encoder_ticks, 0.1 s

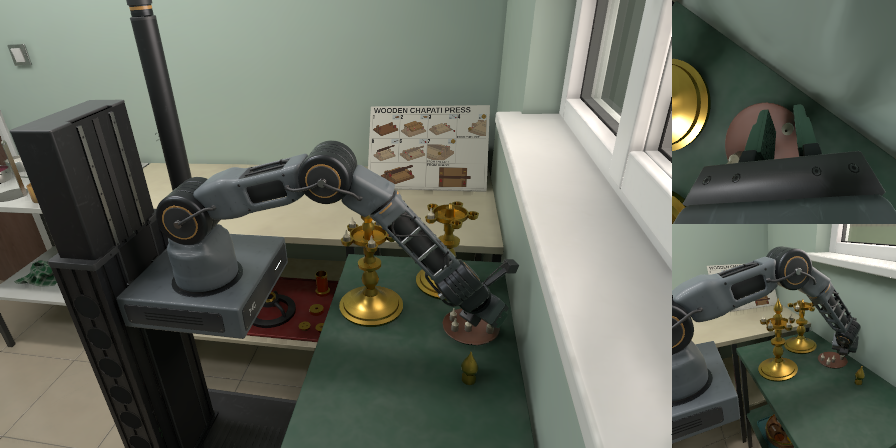R joints -1 66 73 72 30 73, 692 95 51, 45 48 -76, 72 -69 -1, 26. Torso joints 486. Base. Camera 579 -804 757, -22 85 -47, 97 22 -6
2041,2800,2879,2867,2386,2876,26,486,0,0,2048

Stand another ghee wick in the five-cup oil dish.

2041,2815,2871,2881,2383,2861,26,486,0,0,2048
